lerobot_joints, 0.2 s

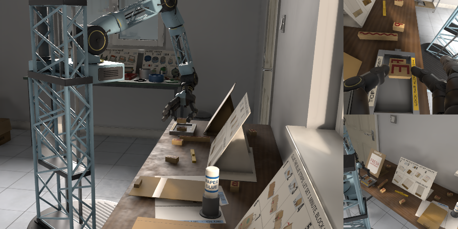R joints 1 62 -6 101 -27 62 -111, 515 -176 72, -64 -42 -64, -59 81 6, 44, tips 0 -36 175, 30 95 176, 0 32 178, -30 101 174. Torso joints 563. Base. Camera -985 -1571 581, 69 68 -23, 70 -71 2
{"j1.pos": 0.8, "j2.pos": 62.2, "j3.pos": -5.8, "j4.pos": 101.2, "j5.pos": -26.7, "j6.pos": 61.5, "j7.pos": -110.5, "grip.pos": 29, "thumb_x.pos": 0.0, "thumb_y.pos": -35.9, "thumb_z.pos": 175.4, "index_x.pos": 30.3, "index_y.pos": 94.9, "index_z.pos": 176.2, "middle_x.pos": 0.0, "middle_y.pos": 31.5, "middle_z.pos": 177.5, "ring_x.pos": -30.3, "ring_y.pos": 101.0, "ring_z.pos": 174.1, "t1.pos": 562.6, "forward.pos": 0.0, "left.pos": 0.0, "turn_left.pos": 0.0}

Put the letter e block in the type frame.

{"j1.pos": 0.5, "j2.pos": 62.9, "j3.pos": -6.0, "j4.pos": 100.8, "j5.pos": -26.8, "j6.pos": 61.5, "j7.pos": -110.0, "grip.pos": 19, "thumb_x.pos": 0.0, "thumb_y.pos": -22.0, "thumb_z.pos": 171.7, "index_x.pos": 30.3, "index_y.pos": 95.2, "index_z.pos": 176.1, "middle_x.pos": 0.0, "middle_y.pos": 10.2, "middle_z.pos": 170.8, "ring_x.pos": -30.3, "ring_y.pos": 100.7, "ring_z.pos": 174.3, "t1.pos": 562.6, "forward.pos": 0.0, "left.pos": 0.0, "turn_left.pos": 0.0}
